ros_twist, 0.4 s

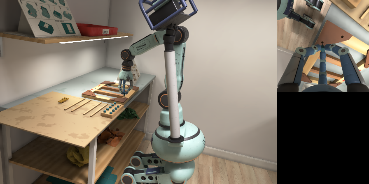R 286 -48 72, 0 1 -100, 100 -3 0, 12, tips 0 -14 146, 12 7 147, -12 6 147. Base. Camera -142 1296 534, 23 -92 -31, -95 -27 12

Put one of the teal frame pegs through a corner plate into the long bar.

twist: {linear: {x: -0.002, y: 0.002, z: -0.013}, angular: {x: 0.00, y: 0.00, z: 0.00}}
gripper: {position: 0.000}
thumb: {thumb_x: 0.000, thumb_y: 0.000, thumb_z: 0.000}
index: {index_x: 0.000, index_y: 0.000, index_z: 0.000}
middle: {middle_x: 0.000, middle_y: 0.000, middle_z: 0.000}
cmd_vel: {linear: {x: 0.000, y: 0.000}, angular: {z: 0.000}}
